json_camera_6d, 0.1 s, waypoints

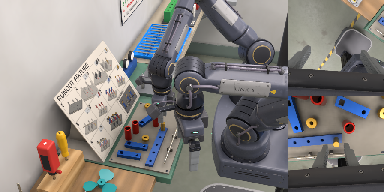R 69 78 1381, 4 80 60, 31 -58 76, 34. L 110 135 929, 4 80 59, -15 -58 80, 110. Base. Camera 1775, -4 -80 -59
{"right": {"position": [0.069, 0.078, 1.381], "rotation": [-0.950, -0.152, 0.271, 0.309, -0.577, 0.756], "gripper": 0.034}, "left": {"position": [0.110, 0.135, 0.929], "rotation": [-0.987, 0.126, -0.099, -0.154, -0.582, 0.798], "gripper": 0.110}, "base": [0.000, 0.000, 0.000]}

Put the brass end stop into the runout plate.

{"right": {"position": [0.071, 0.087, 1.388], "rotation": [-0.953, -0.146, 0.266, 0.301, -0.573, 0.762], "gripper": 0.034}, "left": {"position": [0.110, 0.135, 0.929], "rotation": [-0.988, 0.123, -0.088, -0.144, -0.586, 0.797], "gripper": 0.110}, "base": [0.000, 0.000, 0.000]}
